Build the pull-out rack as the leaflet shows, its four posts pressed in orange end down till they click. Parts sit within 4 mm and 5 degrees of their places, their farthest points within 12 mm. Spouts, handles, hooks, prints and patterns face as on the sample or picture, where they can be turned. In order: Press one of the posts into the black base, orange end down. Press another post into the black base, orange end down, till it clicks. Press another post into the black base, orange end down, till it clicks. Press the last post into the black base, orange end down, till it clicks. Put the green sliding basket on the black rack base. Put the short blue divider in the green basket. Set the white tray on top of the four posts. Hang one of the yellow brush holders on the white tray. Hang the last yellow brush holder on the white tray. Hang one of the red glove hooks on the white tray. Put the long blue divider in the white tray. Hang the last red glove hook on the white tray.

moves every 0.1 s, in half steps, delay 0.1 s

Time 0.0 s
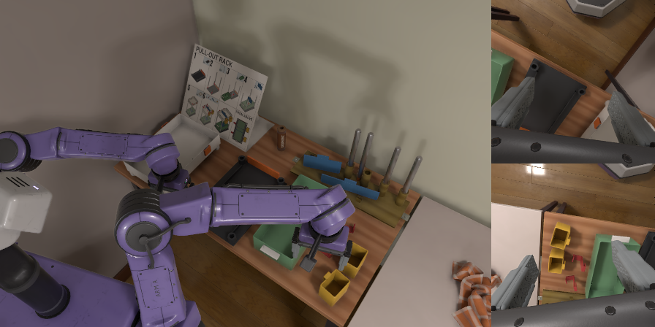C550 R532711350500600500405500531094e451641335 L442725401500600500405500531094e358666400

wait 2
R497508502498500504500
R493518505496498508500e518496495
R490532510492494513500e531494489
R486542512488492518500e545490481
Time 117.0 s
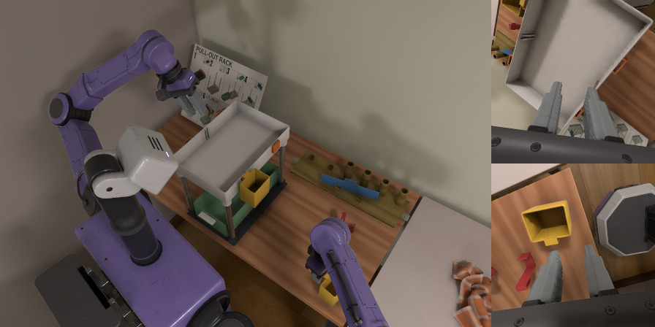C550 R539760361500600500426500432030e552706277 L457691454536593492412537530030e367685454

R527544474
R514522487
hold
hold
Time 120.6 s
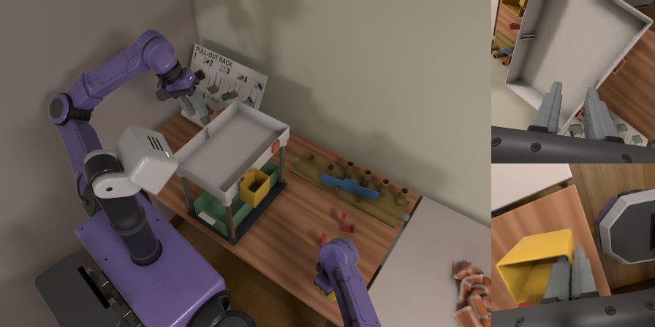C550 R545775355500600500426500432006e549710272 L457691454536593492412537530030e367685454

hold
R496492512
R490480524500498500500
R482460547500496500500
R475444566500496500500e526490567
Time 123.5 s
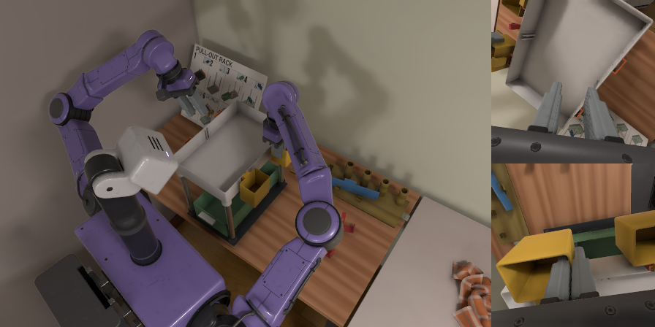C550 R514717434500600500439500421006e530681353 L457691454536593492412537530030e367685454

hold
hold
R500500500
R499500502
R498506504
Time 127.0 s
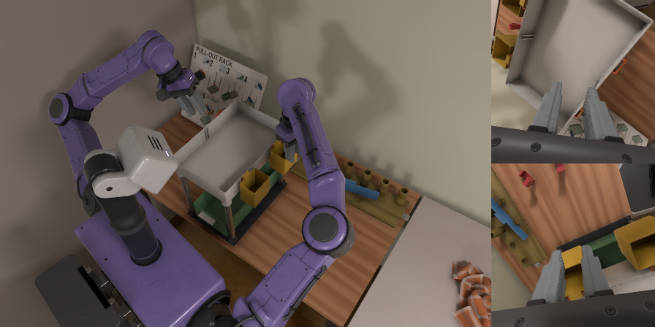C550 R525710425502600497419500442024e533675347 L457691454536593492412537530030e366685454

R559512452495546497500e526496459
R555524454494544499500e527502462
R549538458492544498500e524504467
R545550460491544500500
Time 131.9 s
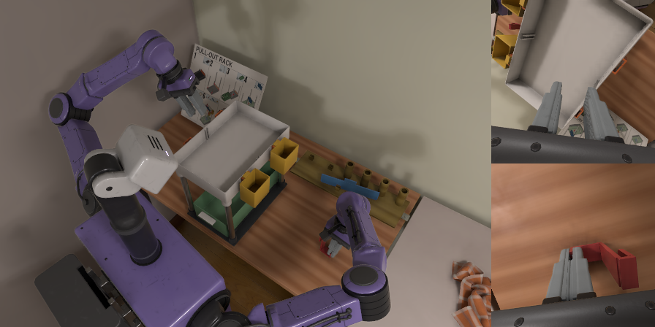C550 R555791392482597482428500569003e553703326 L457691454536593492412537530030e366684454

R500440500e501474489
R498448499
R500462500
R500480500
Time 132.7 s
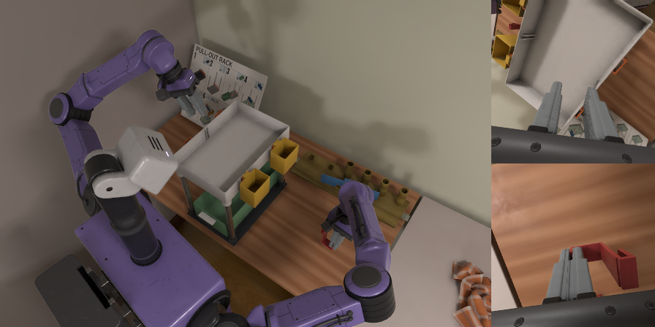C550 R555779392482597482428500569003e553697324 L457691454536593492412537530030e367685454

R512492495
R526480489
R555458477
R578442466e505486469
R595428459
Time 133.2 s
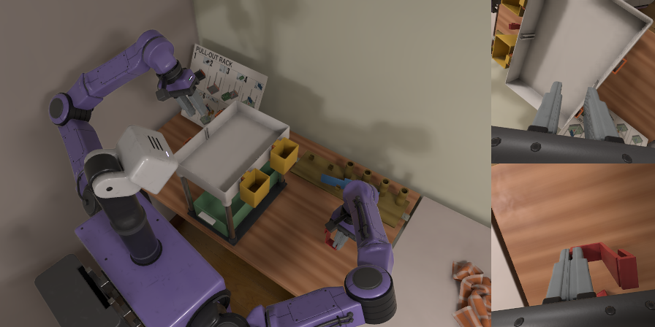C550 R559776390482597482428500569003e553696322 L457691454536593492412537530030e367685454

R602424456
R604422455
R606422456
R601426458e498490504
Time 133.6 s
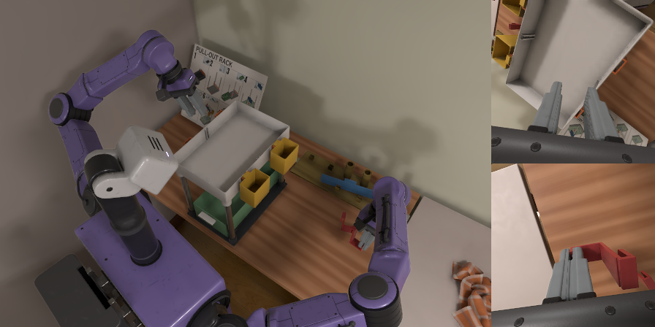C550 R576763383482597482428499569003e554692317 L457691454536593492412537530030e367685454

R590432461e497494510
R569448471e499500515
R547464479
R523482490
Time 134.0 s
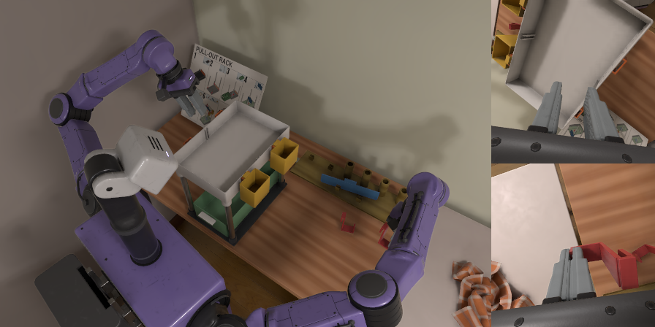C550 R591752377482597482428499569003e553691318 L457691454536593492412537530030e367685454

R509492496
hold
hold
hold
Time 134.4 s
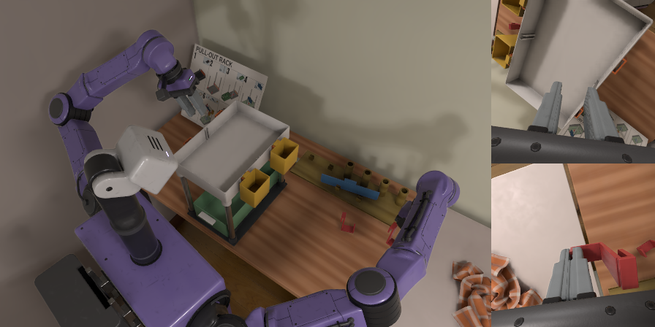C550 R595749375482597482428500569003e553691319 L457691454536593492412537530030e367685454

B500500503
B500500512
B500500526
R498500504 L497500501 B500500541
R497498505 B500500553
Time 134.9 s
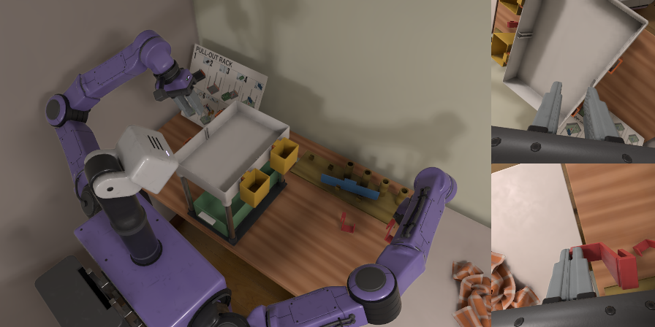C550 R594749379482597481426499567003e554691323 L454691454536593494411537527030e363685453

B500500564
R498498503 L496500502 B500500572
B500500578
B500500582
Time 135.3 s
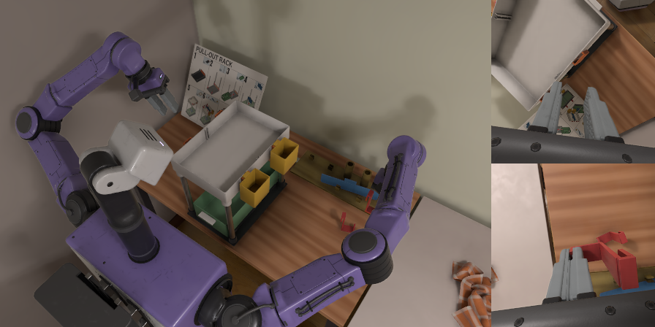C550 R585749407486597479416500554003e554691344 L434691457537593500408537512030e345685440

B500500583
L499500499 B500500582
B500500577
B500500570
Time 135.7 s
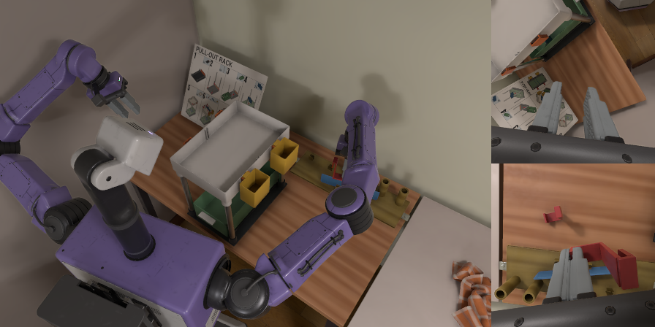C550 R564749441491597476406500533003e549691372 L406691455536593508408537491030e323685418

B500500561
B500500550
B501500538
R504500498 L504498500 B501500523
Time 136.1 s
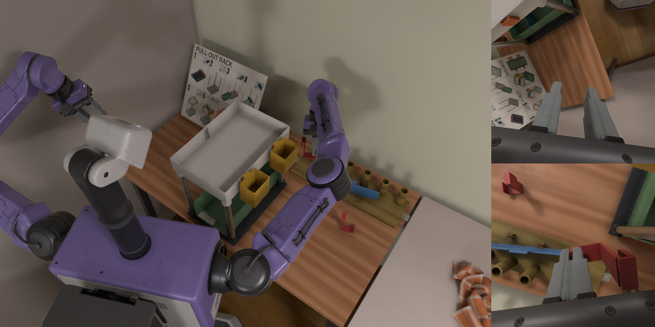C550 R544749463496597475401500516003e541691393 L386691449534593514411537475030e311685398

B500500510
R505502497
hold
hold
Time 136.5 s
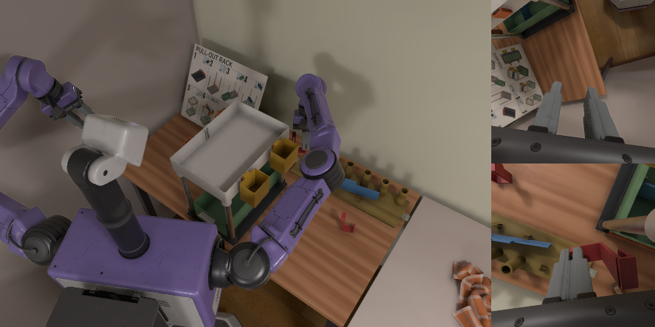C550 R539749468497597475401500512003e538691398 L381691447534593516412537471030e308685393

hold
hold
R501492502500494500500
R503484501500488500500
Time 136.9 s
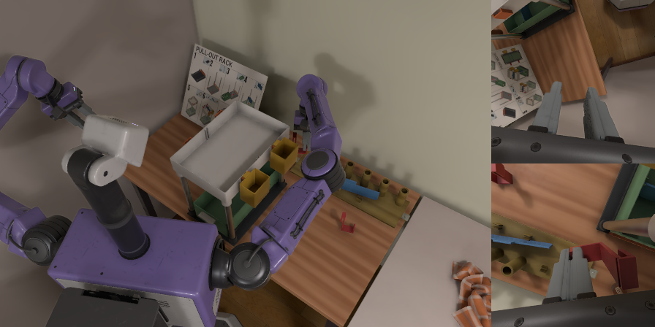C550 R539749467497597475401500512003e539691397 L381691447534593516412537471030e308685394

R506466504500476500500
R507454505500468500500
R509442509500460500500
R510438511500456500500
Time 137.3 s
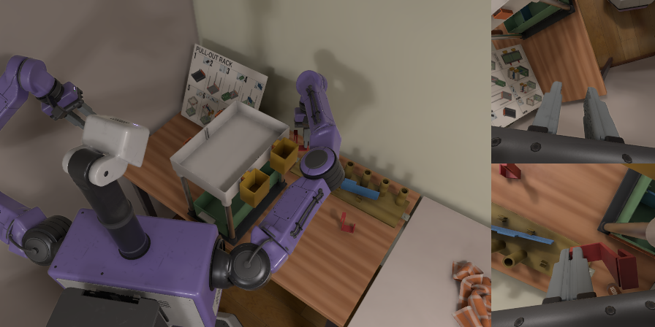C550 R540745468499597474400500500003e537689398 L382691447534593516412537471030e308685394

R510436511500454500500
R510434511500454500500
R510434511500452500500
R510436511500452500500
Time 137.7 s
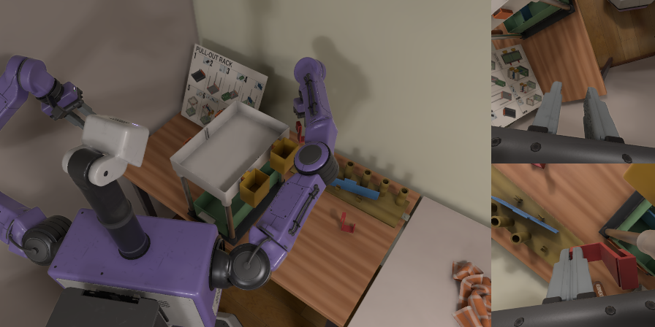C550 R542734470506597475403499474003e534686399 L381691447534593516412537471030e308685394

R510436511500452500500e480490510
R510436511499454498500
R510436511499454498500
R507438510499454498500
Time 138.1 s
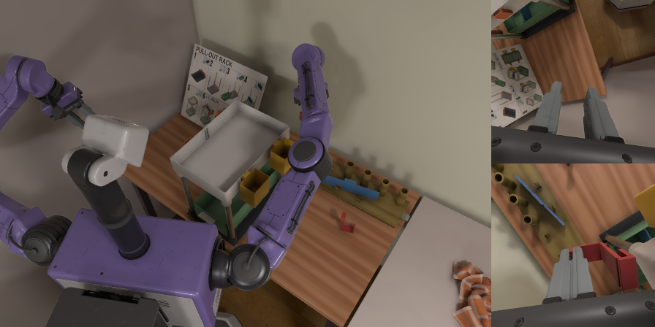C550 R543722472512597478415499447003e530684401 L381691447534593516412537471030e308685394

R496442511500454500500
R483448510500454500500e479472499
R460456513500454500500e481468493
R439466512502454499500e491468491
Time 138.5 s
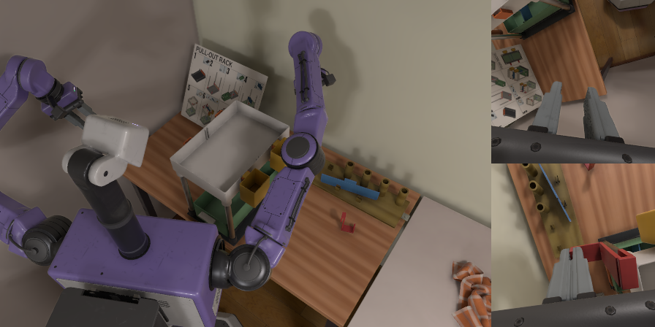C550 R543712474518597482433499426003e526680402 L381691447534593516412537471030e308685394

R415478512500454500500
R396486510500454500500
R381492511501454502500
R372496511501454502500
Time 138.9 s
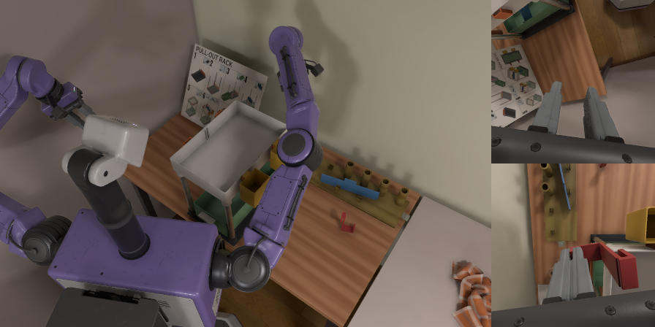C550 R533708475523597488453500412003e524676401 L381691447534593516412537471030e308685394

R367498511501454502500e469494515
R366500511498452501500e459500517
R366500511500452500500e454504524
R367500513500454500500
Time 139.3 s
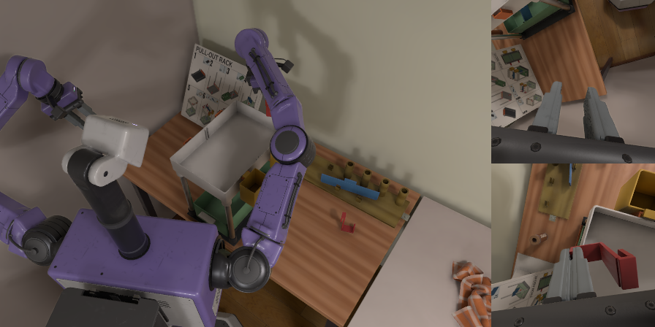C550 R508707477525597495483500402003e519674403 L381691447534593516412537471030e308685394

R366498511501454502500
R366498511501454502500
R366498511501454502500e426510522
R367500511500454500500e419514521
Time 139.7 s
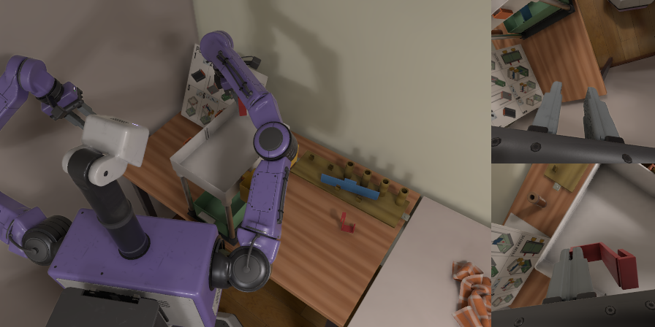C550 R484707480525597502511500401003e508674406 L381691447534593516412537471030e308685394

R370502507500454500500e422516518
R373504499500454500500e427512511
R382510486500454500500
R390516471501454502500
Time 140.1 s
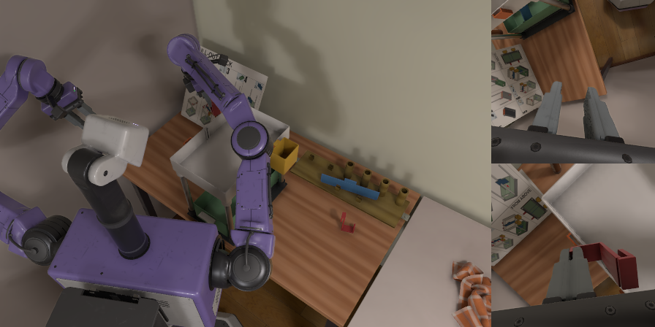C550 R461707481524597509538499408003e495676409 L381691447534593516412537471030e308684394

R402524454501454502500
R412530438501454502500
R428536428500456500500e529514506
R440540427498460501500e531514505
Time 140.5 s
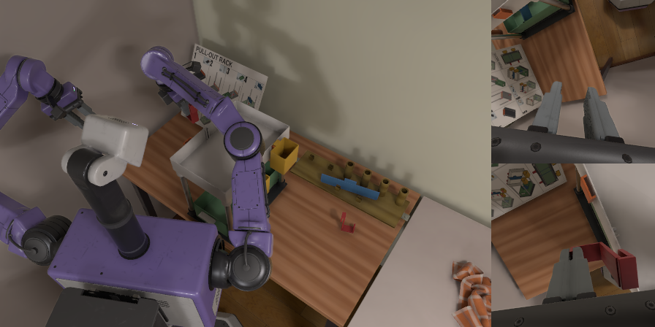C550 R443711474520597516562500422003e492677410 L381691447534593516412537471030e308684394

R458544436498470501500e530520508
R476544450498478501500e528520507
R493544468e525520506
R504538480e522518505
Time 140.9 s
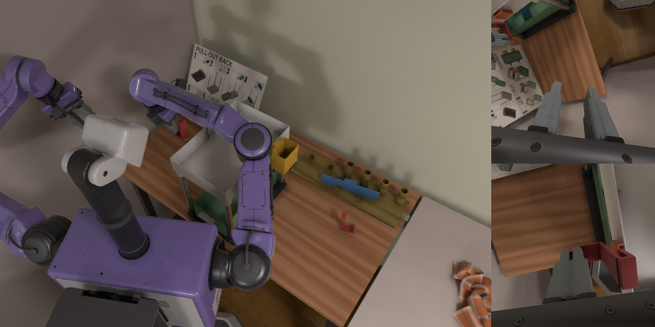C550 R435718463517597520577500436003e497680411 L381691447534593516412537471030e308684394

R506528490
R506518495
R504510498
hold
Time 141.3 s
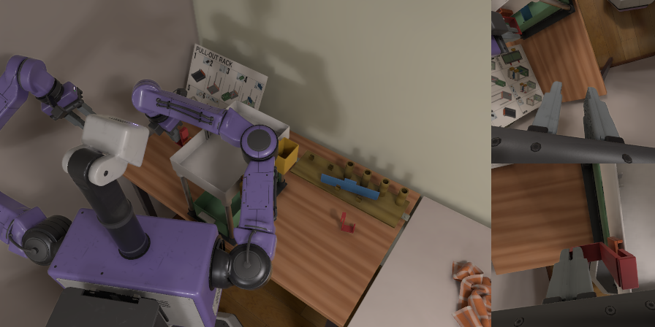C550 R435723460516597520578500438003e500682411 L381691447534593516412537471030e308684394

hold
hold
R503502496500498500500
R505504493500496500500
R505508493
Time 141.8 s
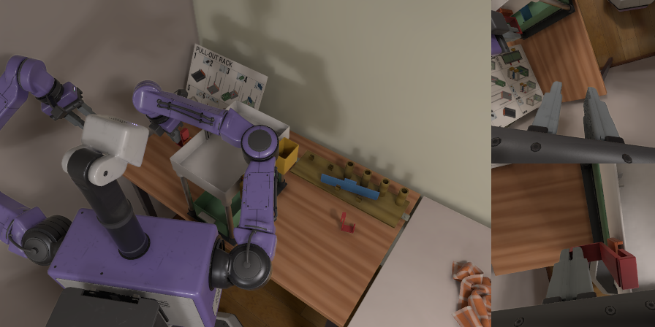C550 R435724460516597520578500438003e501682412 L381691447534593516412537471030e308684394

R505512496
R504516498
R502522499
R502526499
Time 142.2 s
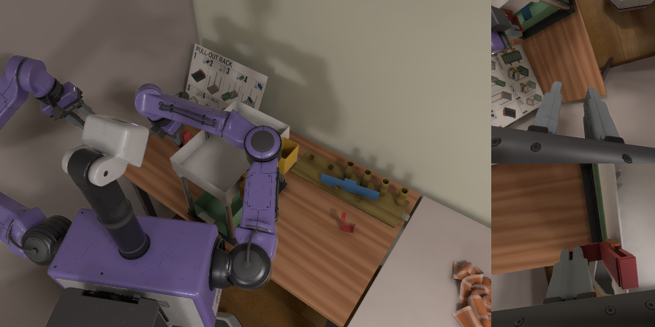C550 R436726459516597520579500439003e502683412 L381691447534593516412537471030e308684394

R502530499
R500530500
R499526498
R499516498
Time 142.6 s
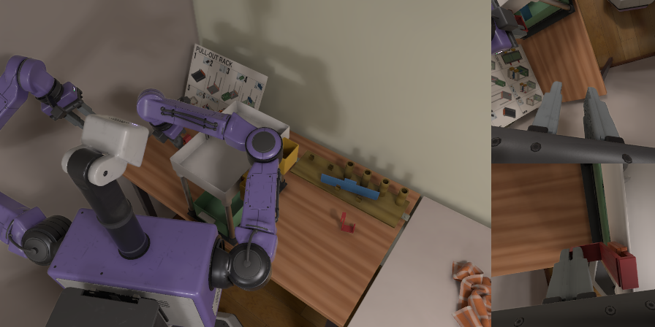C550 R436731459516597520579500439003e503686412 L381691447534593516412537471030e308684394

hold
hold
hold
R500500500502500499521
hold
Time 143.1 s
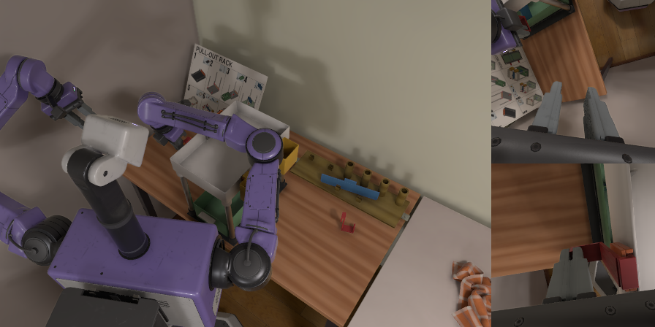C550 R436733459516597520579500439003e503687413 L381691447534593516412537471030e308684394

hold
hold
R499494498
R498482496e497496499
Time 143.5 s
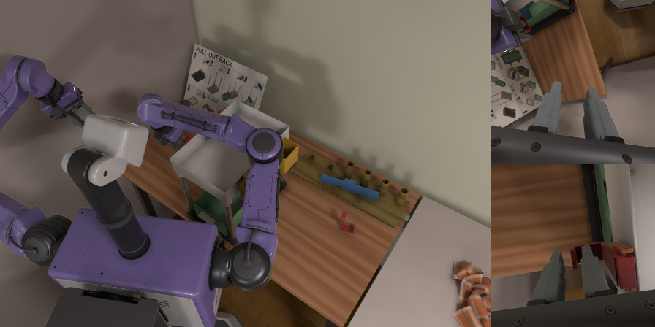C550 R436733459516597521579500439024e503686413 L381691447534593516412537471030e308684394

R494458492e493482495
R489432486e488464488
R491412482500502500500e487448482
R501406479498504501500
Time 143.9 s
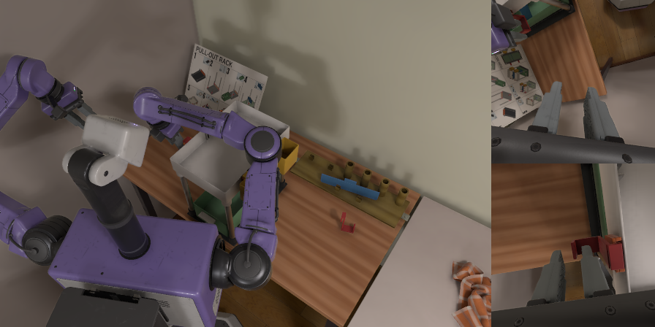C550 R435725458516597521579500439024e502684412 L381691448534593516412537471030e308685394

R524414482496512502506
R555428485497522504500
R588446489495532504500e560462467
R614460492496538506500e580472464
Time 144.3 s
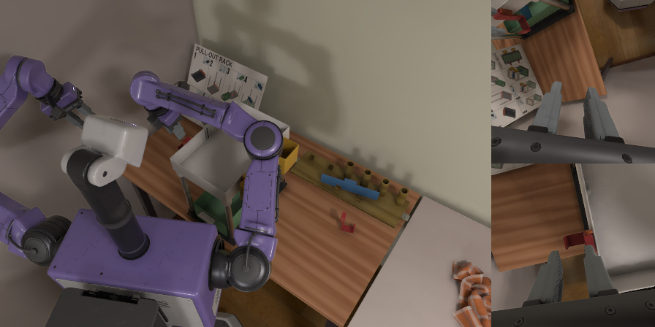C550 R438712455516597519575500434030e503674407 L381691447534593516412537471030e308685394

R628472494494540505500e591482458
R636478497494538505500e590488457
R637486498495534504500e587496456
R638492500495528504500e586506456
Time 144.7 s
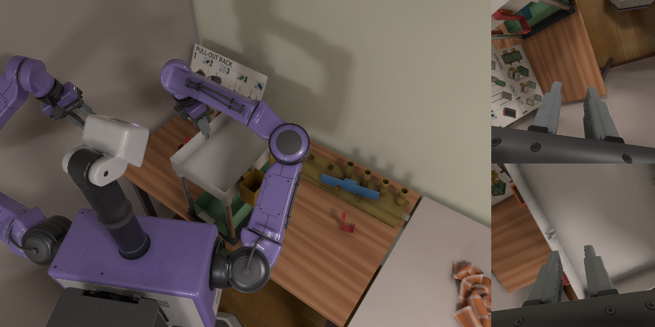C550 R462706454516598512556501417030e518670401 L381691447534593516412537471030e308685394

R637500503496522502500e583514456
R638504505496518502500e578522458
R639508506498514501500e573528458
R637512507498510501500e569532458
